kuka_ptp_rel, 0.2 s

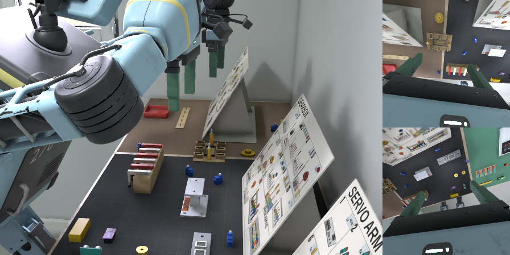R joints 135 15 -67 95 -71 115 -94, 429 -43 348, 0 0 -100, 0 -100 0, 110. L joints 142 77 -83 108 105 -116 35, 409 436 294, 0 0 -100, 0 -100 0, 110. Torso joints 368. Base. Camera 650 -871 600, -22 91 -35, 97 24 0

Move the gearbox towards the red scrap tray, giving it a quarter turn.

R: PTP_REL {A1 0.03, A2 0.09, A3 0.06, A4 0.20, A5 0.08, A6 0.00, A7 0.14}
L: PTP_REL {A1 0.00, A2 0.01, A3 0.05, A4 0.13, A5 0.02, A6 0.01, A7 -0.13}
